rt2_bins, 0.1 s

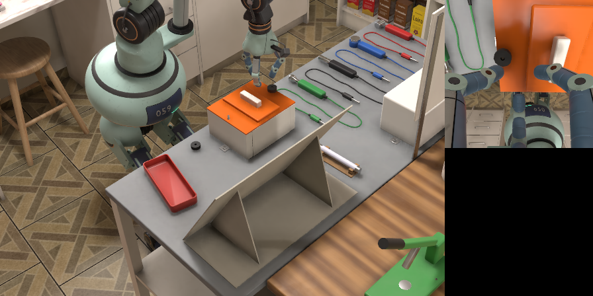R 386 92 156, 0 -1 -100, -49 -87 1, 44, tips 0 -30 146, 26 15 146, -25 15 146. Base. Camera 1427 -918 1218, -57 47 -67, 68 73 -7

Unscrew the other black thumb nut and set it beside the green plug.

0 132 134 122 129 128 101 176 128 128 128 128 128 128 128 128 128 128 128 128
